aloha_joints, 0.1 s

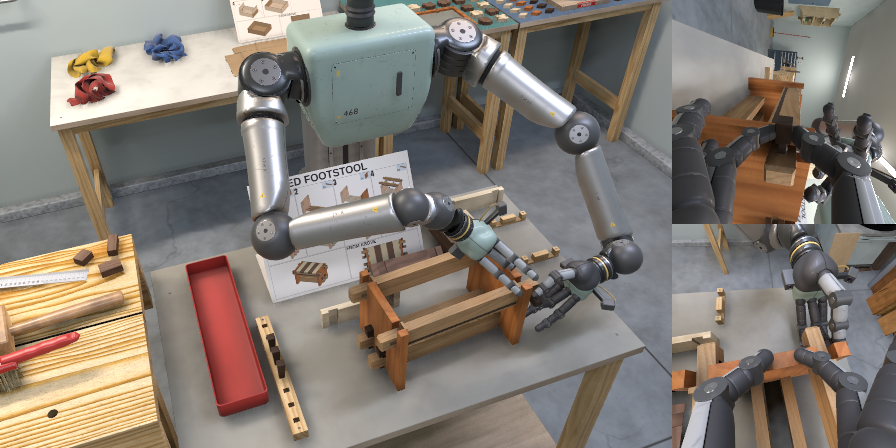R joints 54 16 -62 103 -61 -24 151, 491 173 1055, 15 72 -68, 99 -9 13, 20, tips 0 -20 145, 23 102 129, 0 18 146, -23 101 130. L joints 64 39 -133 44 82 58 -60, 577 209 1001, 8 -99 -10, 2 -10 99, 10, tips 0 14 143, 23 -78 145, 0 -13 146, -23 -78 145. Torso joints 844. Base. Camera 1290 -477 1995, -72 24 -65, 34 94 -3
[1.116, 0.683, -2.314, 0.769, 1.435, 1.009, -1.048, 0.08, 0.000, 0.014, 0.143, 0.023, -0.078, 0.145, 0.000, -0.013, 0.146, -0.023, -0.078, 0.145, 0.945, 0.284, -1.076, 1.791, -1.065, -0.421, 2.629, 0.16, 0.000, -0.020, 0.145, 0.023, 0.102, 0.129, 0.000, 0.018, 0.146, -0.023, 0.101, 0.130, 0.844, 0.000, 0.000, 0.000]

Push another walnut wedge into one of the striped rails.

[1.129, 0.687, -2.349, 0.793, 1.449, 0.998, -1.060, 0.00, 0.000, -0.013, 0.128, 0.023, -0.078, 0.145, 0.000, 0.029, 0.116, -0.023, -0.077, 0.145, 0.939, 0.284, -1.087, 1.786, -1.058, -0.441, 2.615, 0.14, 0.000, -0.018, 0.145, 0.023, 0.102, 0.130, 0.000, 0.018, 0.146, -0.023, 0.103, 0.128, 0.843, 0.000, 0.000, 0.000]
